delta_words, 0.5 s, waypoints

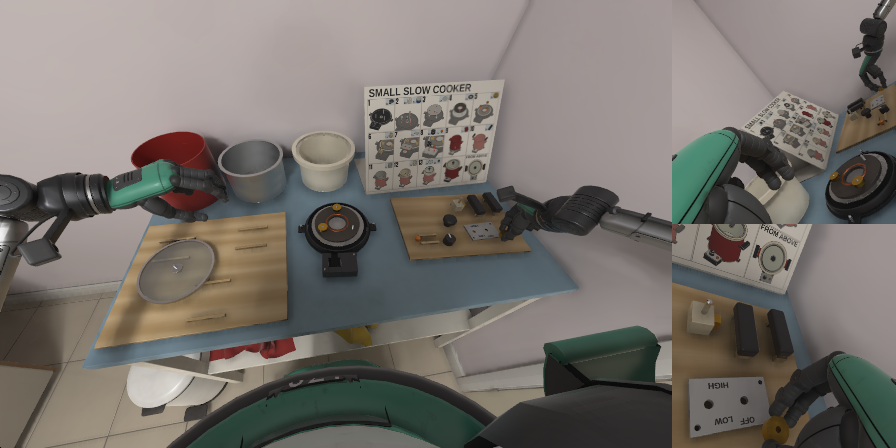R 442 461 338, 1 100 0, 49 -1 87, 17, tips 16 30 124, 23 63 125, 6 62 125, -10 42 57, -22 42 51. L -236 315 290, 51 81 28, -72 58 -38, 46, tips 15 -16 125, 24 -77 125, 6 -77 125, -10 -40 66, -21 -39 60. Base. Head -9 48. Camera 513, 1 79 62, 100 -1 0

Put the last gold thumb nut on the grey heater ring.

R left 88 up 5 away 6 ccw 38 close 15t500514496i499494498m500493497r499501499l500500500 L right 0t500500500i500501500m500501500r500500500l500500500 B500500500
